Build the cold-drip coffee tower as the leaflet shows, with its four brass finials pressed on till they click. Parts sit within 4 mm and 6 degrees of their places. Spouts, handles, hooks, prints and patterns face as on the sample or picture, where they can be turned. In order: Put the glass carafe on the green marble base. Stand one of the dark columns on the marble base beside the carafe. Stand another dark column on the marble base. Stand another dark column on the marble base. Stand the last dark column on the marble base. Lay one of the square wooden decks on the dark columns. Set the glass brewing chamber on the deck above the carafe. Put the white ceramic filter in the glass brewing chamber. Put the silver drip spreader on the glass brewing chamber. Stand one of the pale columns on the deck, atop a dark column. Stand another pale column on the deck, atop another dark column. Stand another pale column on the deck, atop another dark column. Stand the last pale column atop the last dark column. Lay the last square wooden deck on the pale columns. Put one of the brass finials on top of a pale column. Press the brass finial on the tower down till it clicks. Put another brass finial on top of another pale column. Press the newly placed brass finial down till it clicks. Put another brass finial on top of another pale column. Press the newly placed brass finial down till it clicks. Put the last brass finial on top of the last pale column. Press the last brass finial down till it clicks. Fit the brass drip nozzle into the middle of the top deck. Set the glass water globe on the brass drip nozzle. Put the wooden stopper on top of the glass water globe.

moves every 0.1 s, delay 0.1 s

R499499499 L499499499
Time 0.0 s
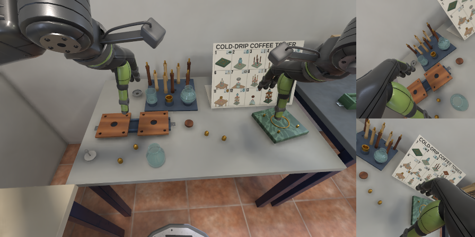C549 R560572334500600500502500600096t515488623i521606624m504606625r487607622l472604602e622555277 L470563331500600500498500400096t515512623i521394624m504394625r487393622l472396602e394532298

hold
Li501500500r500511501l500502501
R500499499 Li502500500m501500500r500542494l502524507
L500499499i502500500m502500500r502563467l506554496
Lr503549448l507560468
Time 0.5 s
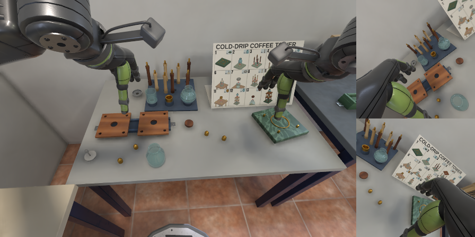C549 R560572334500600500502500600096t515488623i521606624m504606625r487607622l472604602e622555277 L470563331500600500498500400096t515512623i523395624m505394625r488439612l474425609e394532298

Ll505537455
Ll501510466
Ll500500486
Lt500499500i500501500m500501500r500500495l500499494
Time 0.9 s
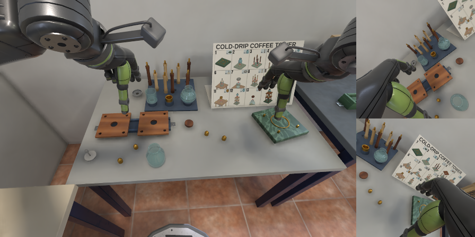C549 R560572334500600500502500600096t515488623i521606624m504606625r487607622l472604602e622555277 L470563331500600500498500400096t515512623i523394624m506394625r490460570l478462563e394532298

R505497500 L501498498t500488501i500515501m500512500
R513495503500501500500 L502497497500501500500
R525492507500504500500 L505508496500505500500t500486501i501512500m500512500
R537489510500509500500 L508527496500511500500t500488500i501511500m500512500
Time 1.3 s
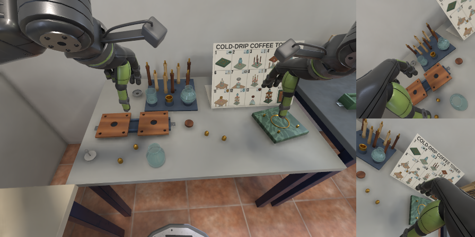C549 R565571336500600500504500600096t515488623i521606624m504606625r487607622l472604602e623555274 L471564330500600500495500400077t515499624i523410625m506406625r490460566l479461560e395533299

R545486512500513500500 L510541495500515500500t500488500i500505500m500512500
R548485513500515500500 L510545494500517500500t500495500i500505500m500505500
R550485514500516499500 L510545494500518500500t500496500i500504500m500505500
R550485514501517499500 L509545495501518499500t500495500m500502500l500500499e493527496
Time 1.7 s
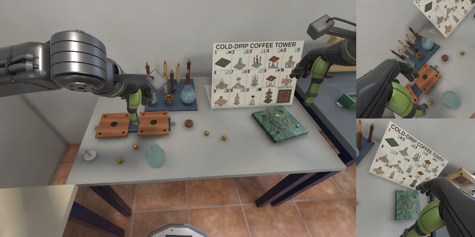C549 R586565342500600500525501597096t515488623i521606624m504606625r487607622l472604602e626553269 L476583328499600499471499404057t515489624i524418625m506417625r490460566l479461560e392544299

R550485514501517499500 L507545496501518499500t501483498i499508499m500508498r500499498l501499498e490525493
R550485514500517499500 L503546497500518499500t500495500i500504500m500504500r500499499l501500500
R549486514500517499500 L501546498500518500500t500504500i500498500m501499500r500500501l500500501
R549485514500517499500 L500544499500516500500r500500501
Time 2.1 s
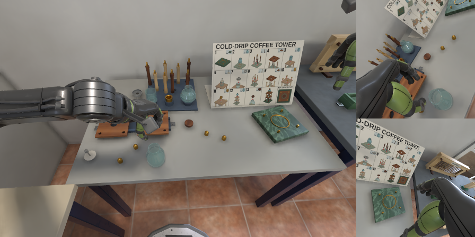C549 R608559348500600500549500587096t515488623i521606624m504606625r487607622l472604602e626551269 L478603327500600500446500416045t515482624i524422625m506422625r490460565l479461559e388555296

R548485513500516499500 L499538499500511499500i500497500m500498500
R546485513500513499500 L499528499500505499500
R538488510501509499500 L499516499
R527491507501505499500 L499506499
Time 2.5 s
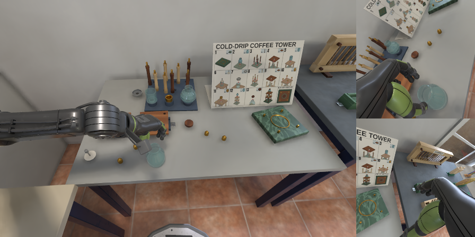C549 R627553354499600499565501576096t515488623i521606624m504606625r487607622l472604602e624548273 L478616327500600500438500422052t515487624i524419625m506419625r490460566l478461560e387562293

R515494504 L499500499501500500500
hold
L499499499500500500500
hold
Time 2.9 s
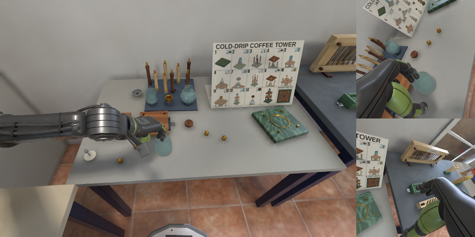C549 R631552355500600500566500575096t515488623i521606624m504606625r487607622l472604602e623547274 L478616327500600500437500422052t515487624i524419625m506419625r490460566l478461560e387563293

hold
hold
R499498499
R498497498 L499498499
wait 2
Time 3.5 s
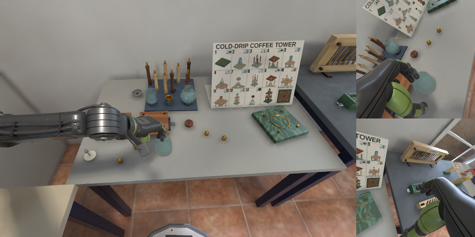C549 R631552355500600500566500575096t515488623i521606624m504606625r487607622l472604602e623547274 L478616327500600500438500422052t515487624i524419625m506419625r490460566l478461560e387562293

R499498499
hold
L499498500
L501491503
L504485509e504488507
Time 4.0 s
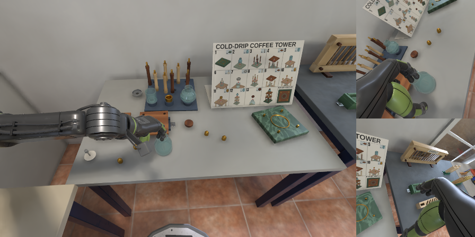C549 R631552355500600500566500575096t515488623i521606624m504606625r487607622l472604602e623547274 L478615328500600500438500422052t515487624i524419625m506419625r490460566l478461560e387562294

L511489521
L516497530
L514506525
L507511514
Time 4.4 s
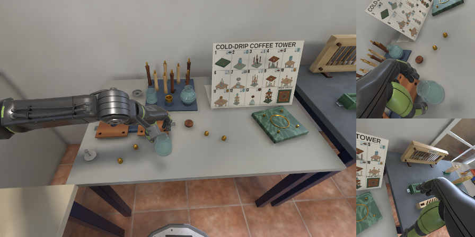C549 R631552355500600500566500575096t515488623i521606624m504606625r487607622l472604602e623547274 L484613338500600500437500422052t515487624i524419625m506419625r490460566l478461560e393560300

L501510504
L499503500
hold
hold
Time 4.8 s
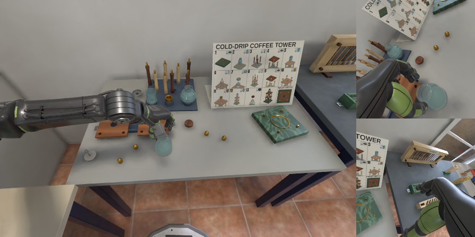C549 R631552355500600500566500575096t515488623i521606624m504606625r487607622l472604602e623547274 L485616339500600500438500422052t515487624i524419625m506419625r490460566l478461560e394562300

L499504499
L499510499
L499515499
L499517498
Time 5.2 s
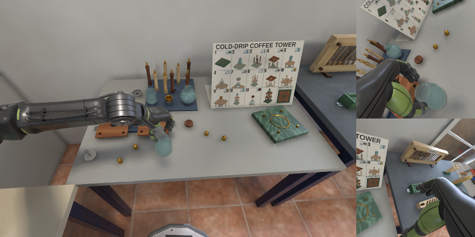C549 R631552355500600500566500575096t515488623i521606624m504606625r487607622l472604602e623547274 L485620339500600500437500422052t515487624i524419625m506419625r490460566l478461560e394564300

L498514499
L499510499
L499505499
hold
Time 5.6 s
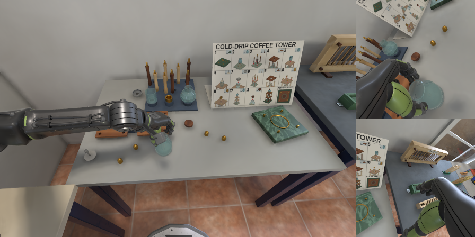C549 R631552355500600500566500575096t515488623i521606624m504606625r487607622l472604602e623547274 L485625339500600500437500422052t515487624i524419625m506419625r490460566l478461560e395567300

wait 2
Lt500494500i500505500m500505500
hold
Li500505500m500505500
Lt500496500i500505500m500504500
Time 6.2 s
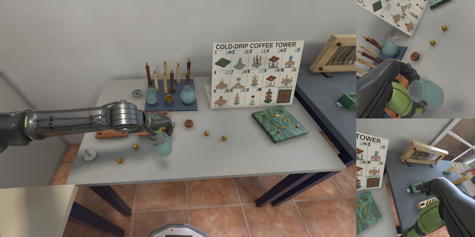C549 R631552355500600500566500575096t515488623i521606624m504606625r487607622l472604602e623547274 L485625339500600500438500422043t515482624i524424625m506424625r490460566l478461560e395567300

Li500505500m500504500
Lt500501500i500499500m501500500
Lt500489498i499504499m500504499r500500499l500500499
Lt502477494i499510498m500509497r500500497l501500497
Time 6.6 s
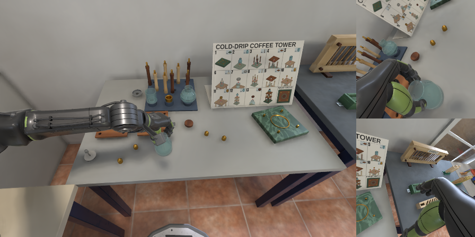C549 R631552355500600500566500575096t515488623i521606624m504606625r487607622l472604602e623547274 L484625339500600500438500422040t515481624i524426625m506426625r490460566l478461560e395567300

Lt503470491i499515497m499514496
Lt502473492r500500497l501499497
L499495499i498515497m500515496r500500497l501500497
L499488499t502476494i498513497m500513496r500500497l500500498
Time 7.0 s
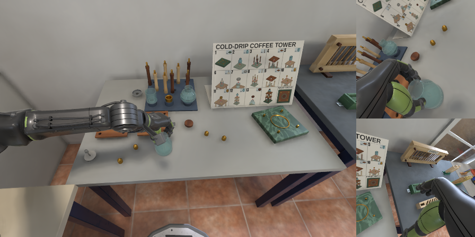C549 R631552355500600500566500575096t515488623i521606624m504606625r487607622l472604602e623547274 L484625339500600500438500422035t515478624i524428625m506427625r490460562l479460556e395567300

L499479500t502480495i498511498m500510497r500500497l500500498
L500471499t501484496i499508498m500508497r500500497l500500498e499482503
L500469499t501488498i499506499m500506498l500499498
L499474499t501490499i499505499m500505499r499499498l500499498
